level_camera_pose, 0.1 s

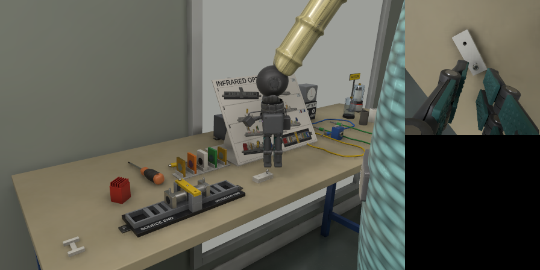R 209 370 883, 7 100 -1, 14 0 99, 23. Camera 433, 0 32 95, 100 0 0
R552592471507600499514500599023

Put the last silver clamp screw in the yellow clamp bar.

R553596471
